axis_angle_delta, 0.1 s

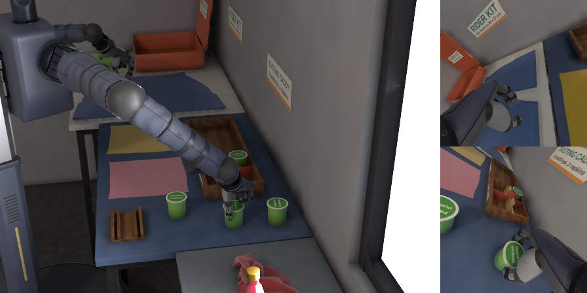R 337 -606 49, 4 2 -100, 86 51 5, 48, tips 15 15 124, 24 78 125, 6 78 125, -10 40 61, -21 40 55. L 518 279 172, 0 0 -100, -100 0 0, 22, tips 15 -28 124, 24 -66 125, 7 -65 125, -10 -40 66, -22 -39 59. Base. Camera -604 -1697 960, 57 69 -44, 77 -64 -1

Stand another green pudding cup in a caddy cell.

right position: 0.0 0.0 1.0; gripper: 3.3; thumb: 0.1 1.3 -0.2; index: -0.1 -0.9 -0.1; middle: 0.0 -0.8 -0.1; ring: 0.0 0.0 -0.2; little: 0.0 0.0 -0.1
left position: 0.0 0.0 0.0; gripper: 2.2; middle: 0.0 0.0 0.0; ring: 0.0 0.0 -0.1; little: 0.0 0.0 -0.1
base: 0.0 0.0 0.0
